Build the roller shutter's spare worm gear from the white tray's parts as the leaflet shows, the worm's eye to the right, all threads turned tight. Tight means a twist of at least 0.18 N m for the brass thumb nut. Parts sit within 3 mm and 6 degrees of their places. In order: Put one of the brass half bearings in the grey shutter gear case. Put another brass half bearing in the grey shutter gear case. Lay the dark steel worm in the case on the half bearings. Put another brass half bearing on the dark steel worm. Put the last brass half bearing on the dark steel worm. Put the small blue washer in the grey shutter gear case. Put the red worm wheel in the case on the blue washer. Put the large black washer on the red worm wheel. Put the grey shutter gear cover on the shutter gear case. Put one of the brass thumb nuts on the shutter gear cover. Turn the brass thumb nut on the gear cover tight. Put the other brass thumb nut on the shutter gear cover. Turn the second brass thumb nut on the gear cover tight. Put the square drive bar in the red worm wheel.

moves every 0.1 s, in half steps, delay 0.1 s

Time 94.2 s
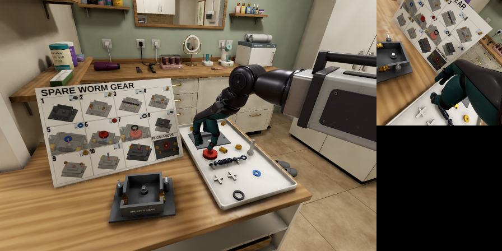C530 R512580369503599484436514576030t515525622i524570623m506571623r492531578l482532570e548527339

R575514546497536489500
R575524546499532488500
R570532544498528490500
R551534532499522493500
R529532518500514496500
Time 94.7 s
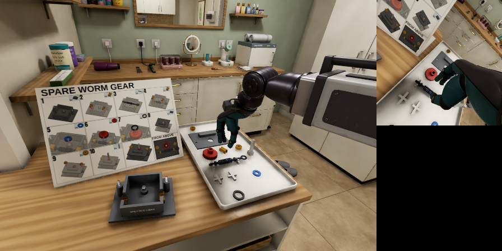C530 R531586380506598480463520591030t515525622i524570623m506571623r492531578l482532570e557529346

R511522508
R503508504501502498500
R502502501
hold
hold
hold
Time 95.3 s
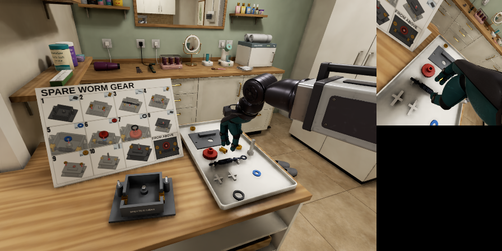C530 R534589382506598481468521592030t515525622i524570623m506571623r492531578l482532570e558533347

hold
R502514501
R504532502
R504548502
R504556502
R504550502
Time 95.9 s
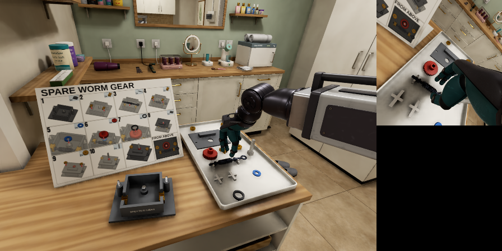C530 R534597381507598480468521592030t515525622i524570623m506571623r492531578l482532570e558538347

R504540502
R502526501
R502516501
R502508501
hold
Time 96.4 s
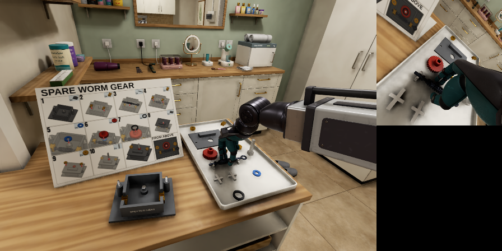C530 R534606382506598481468521592030t515525622i524570623m506571623r492531578l482532570e558546347

hold
Rt500503500i500494500m501495500
Rt500505500i500492499m501494499
Ri500492499m500494499
Rt500504500i500494499m500494500
Rt500504500m500495500
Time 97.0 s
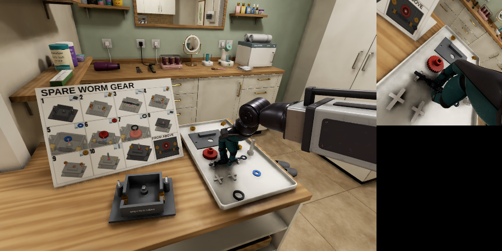C530 R534606381506598481468520592019t515530622i524563623m506565623r492531578l482532570e558546347

Rt500504500i500502500m500495500
Rt500501500m500499500
Rt500507498i499498500m500496499r500500498l500500499
Rt501514495i499494499m499493497r500499496l501499496
Rt502518493i498491498m499490495
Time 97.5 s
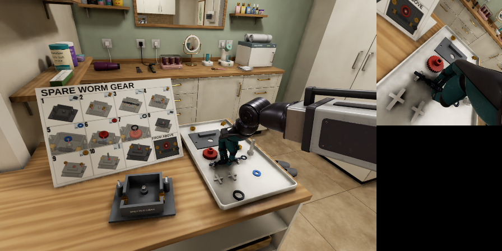C530 R534606381506598481468521592015t515532622i524562623m507562623r492531578l482532570e558546347

R501498503i499492498r500499496l502499496
R501494503t502517494i499491498m500489496r500499496l502499496
R502488501r500499496
R502484501r500499496l501499496
R504480502r500499496l501499496
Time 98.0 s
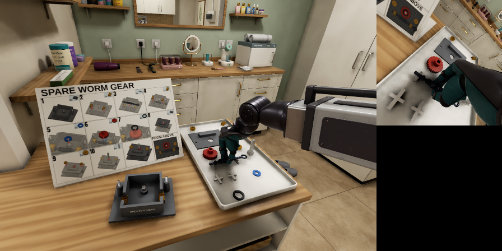C530 R534604381506598480468521592013t515532622i524560622m507561623r492530572l484531563e558545347

R503478504
R501482503t502518493i499493498r500499496l500500498
hold
Rm498490495r500499496l500501499
hold
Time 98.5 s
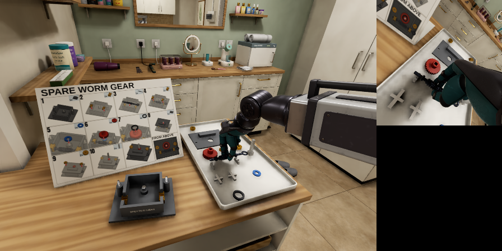C530 R534601382506598481468521592013t515532622i524560622m507561623r492528568l484530559e558542347

hold
Rr500500497l500501499
hold
hold
R502482501
R502460501m500490496r499501498
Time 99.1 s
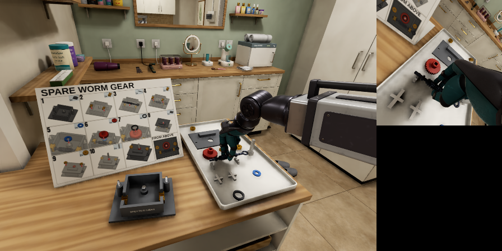C530 R534600382506598480468521592013t515532622i524560622m505560623r492528565l483531557e558542347

R498438499
R489426492
R463430476499502502500
R439442461498504504500
R426458452498506504500
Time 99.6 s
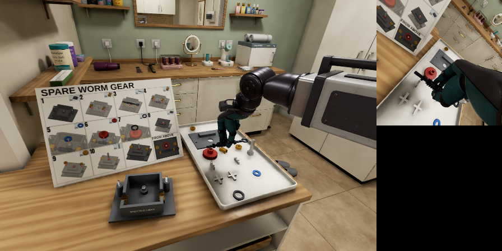C530 R530585379506598481468520593013t515532622i524560622m506560623r492529564l483531556e555529344

R420472446498506504500
R416482444497506505500
R416488444499506506500
R416494444499508506500
R416500444497508505500
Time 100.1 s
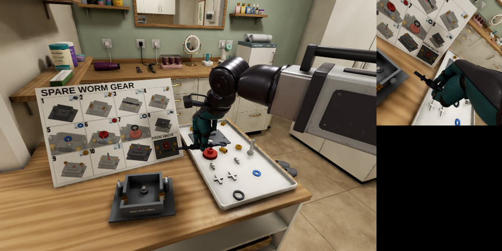C530 R505577362501598480474519595013t515532622i524560622m506560623r492529564l483531556e537524333

R416504444496506507500
R418508445496506507500
R418514445497506505500
R420522446497506505500
R425534449499506506500
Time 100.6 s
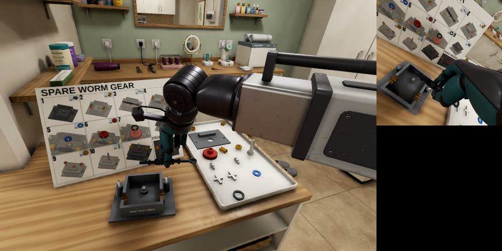C530 R482580346495597478479520596013t515532622i524560622m506560623r492529564l483531556e518525321

R435546456
R458554473498502504500
R481552488
R496540498
R502528501
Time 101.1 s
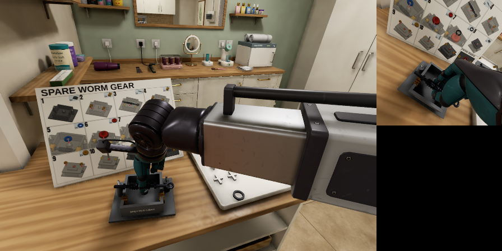C530 R469594338492597478481521596013t515532622i524560622m506560623r492529564l483531556e505536313

R504512502
hold
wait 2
R501500503
hold
hold
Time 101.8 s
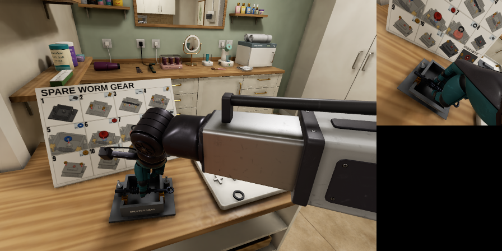C530 R469596338492597478481521596013t515532622i524560622m506560623r492529564l483531556e505540313

hold
hold
R504506502
R504514500
R504516500
R504514502
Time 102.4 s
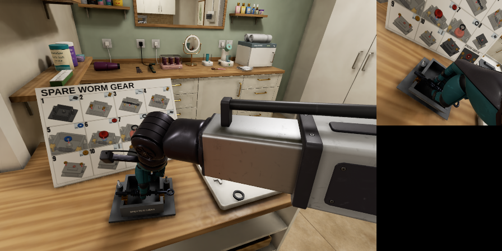C530 R469599337492597478481521596013t515532622i524560622m506560623r492529564l483531556e506541313

R503512504
R504510502
R506506501
R508502502
R507500504500502496500t501518493i498493498m500490495
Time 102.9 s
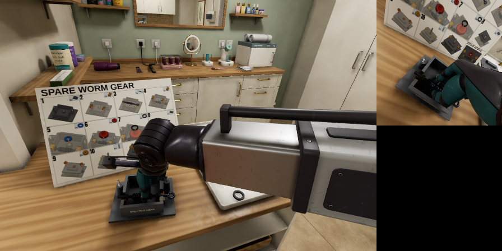C530 R470602338492597478481521596013t515532622i524560622m506560623r492529564l483531556e506544313

R504500502501502489500
R497502501502500488500
R497502501502500488500
R499502502502500492500
R499500502
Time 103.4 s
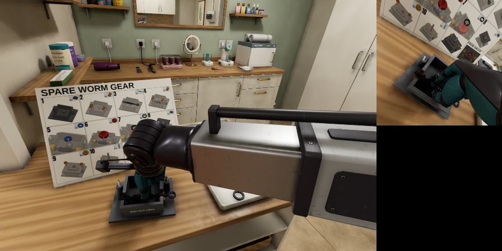C530 R470603338501598479484521597013t515533622i523561622m507561623r492529564l483531556e502544313

hold
R502498501498500499500
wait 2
Rt500513496i500494499m499492497r500500499
Rt500505499i500498500m500497499
Rt500499500i499500500m500501500r499500500
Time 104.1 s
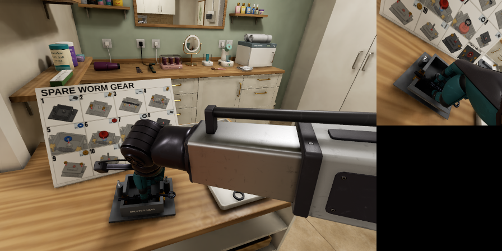C530 R470603338502598479484521596013t515532622i523561623m507561623r492529564l483531556e501544313

Ri499501500r499500500
Rt500500499i500502500r500500499
Rt500500499m500501500r500500499
Rt500497500i500504500m500503500
R501500503t500496500i500504500m500504500
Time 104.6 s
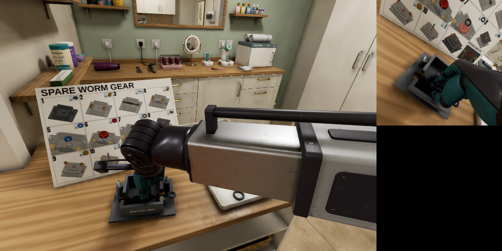C530 R470603338502598479484521596017t515530622i523563623m507563623r492529565l483531556e501544313

Rt500497500i500502500r500500501l500500501
Ri500499499
hold
Rl500500501
Rt501497500
Rt501497501
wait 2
R502488501t501497501
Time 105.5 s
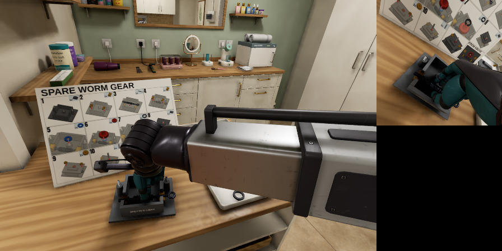C530 R470603338502598479484521596022t515528621i523564622m507566623r492529566l482531557e501544313

R502476501
R502460501t500498500
R504448505502500501500t499503500i501503501m499499500r499503512l500501513
R513432518505498503500t499504499m499498499
R524424535510496507500t500510498i501500500m499495498r500502508l500501509
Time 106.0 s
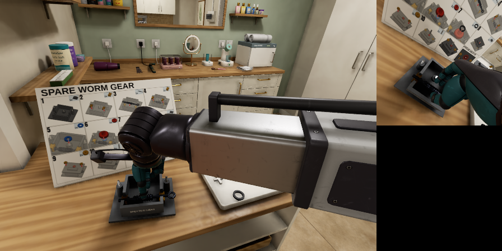C530 R470596338502598479484521596025t516526622i523564622m507566623r492529566l482531558e501538313

R541438556515492515500t500501500i500499500m500499500r500501503l500501504
R552458573522490518500m500501500
R555474579527490521500
R555484576532490521500t500499500
R555490576533488520500
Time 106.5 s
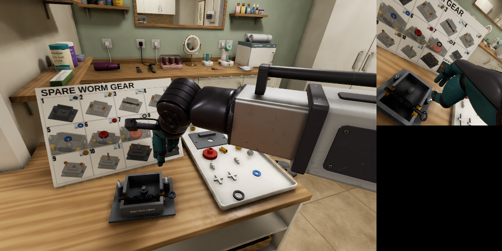C530 R480581354489599495476502597021t515530622i524566623m506565623r491532578l482532570e518530318

R556492577532486517500
R558492583531486514500
R558494587531486510500
R559496590528484506500
R562498592525484500500
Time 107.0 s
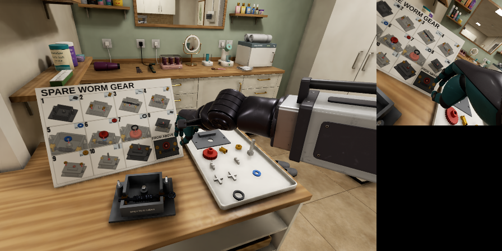C530 R494578376475595521465471589021t515530622i524566623m506565622r491532579l482532570e540537327

R562498592519484494500
R561498594514482491500
R560500595512482490500
R560502595509484487500
R560504595504484484500
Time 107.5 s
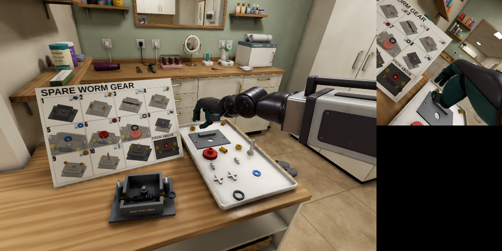C530 R510578401474592531449460576021t515530622i524566623m506565622r491532579l482532570e555540347

R560506595498482483500
R558506596492482480500
R558506596488484480500
R558508596483484480500
R556510595478484482500
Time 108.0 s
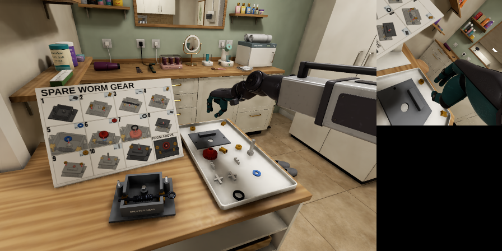C530 R525579427485596524432473568021t515530622i524566623m506565622r491532579l482532570e565537376

R556516595477486483500
R555518593479486484500
R550526581481488488500
R541536564486492493500
R525536538493496496500
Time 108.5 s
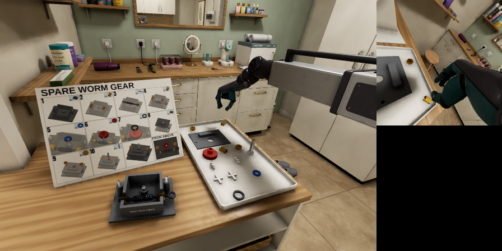C530 R539583449497600505421495561021t515530622i524566623m506565622r491532579l482532570e573534411

R511528517496498498500
R504514505
R502504501
hold
hold
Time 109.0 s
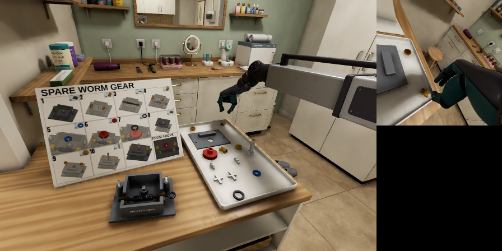C530 R543591456500600500419500558021t515530622i524566623m506565622r491532579l482532570e575539419

hold
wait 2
R499516497
R497534494500498500500
R493548492500496500500
R493552492
